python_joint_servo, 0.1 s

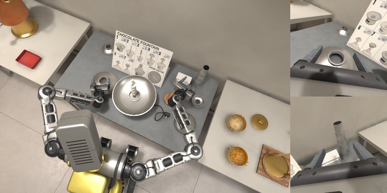R joints 91 59 -89 96 23 -64 -101, 639 -399 216, 85 -41 -34, -44 -90 -1, 88. L joints 103 35 -126 116 20 -86 -60, 551 203 100, 87 31 -37, 33 -94 0, 98. Torso joints 224. Base. Camera 81 -235 1263, 35 9 -93, 27 -96 1
right.servo_j([1.583, 1.037, -1.562, 1.670, 0.400, -1.119, -1.759])
right.gripper.move(0.088)
left.servo_j([1.791, 0.611, -2.190, 2.025, 0.350, -1.497, -1.042])
left.gripper.move(0.098)
torso.move(0.224)
base.move(0.000, 0.000, 0.000)

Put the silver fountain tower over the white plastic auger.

right.servo_j([1.555, 0.975, -1.565, 1.491, 0.398, -1.013, -1.784])
